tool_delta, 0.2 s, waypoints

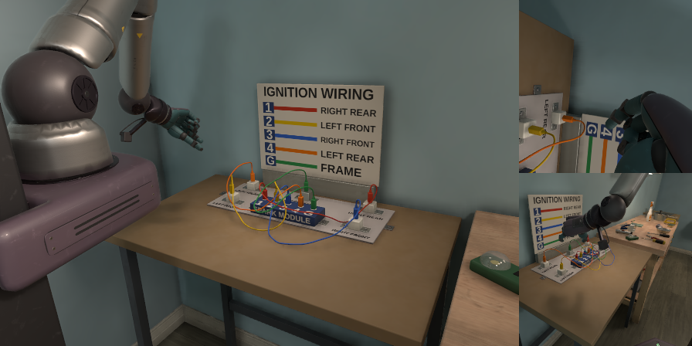R -191 280 1091, 72 69 9, -13 0 99, 49, tips 15 3 124, 15 91 125, 6 44 74, -10 40 66, -21 39 59. Base. Camera 503, -2 33 94, 100 5 0

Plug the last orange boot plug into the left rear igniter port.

done
